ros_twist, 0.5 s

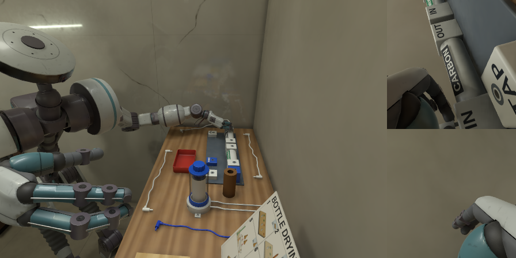R 685 -141 511, 32 93 -21, 95 -32 1, 119, tips 21 -14 152, 30 130 154, 6 130 155. L 337 958 85, 48 81 -34, -87 50 -4, 0, tips 22 -43 134, 28 -70 137, 8 -56 78. Base. Camera 967 -279 724, -55 71 -44, 80 60 -1

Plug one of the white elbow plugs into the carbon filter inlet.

right_twist: {linear: {x: 0.000, y: 0.000, z: 0.000}, angular: {x: 0.00, y: 0.00, z: 0.00}}
right_gripper: {position: 0.119}
right_thumb: {thumb_x: 0.000, thumb_y: 0.000, thumb_z: 0.000}
right_index: {index_x: 0.000, index_y: 0.000, index_z: 0.000}
right_middle: {middle_x: 0.000, middle_y: 0.000, middle_z: 0.000}
left_twist: {linear: {x: 0.001, y: 0.001, z: -0.007}, angular: {x: 0.00, y: 0.00, z: 0.00}}
left_gripper: {position: 0.000}
left_thumb: {thumb_x: 0.001, thumb_y: -0.002, thumb_z: 0.000}
left_index: {index_x: 0.000, index_y: 0.004, index_z: -0.002}
left_middle: {middle_x: 0.000, middle_y: 0.000, middle_z: 0.000}
cmd_vel: {linear: {x: 0.000, y: 0.000}, angular: {z: 0.000}}
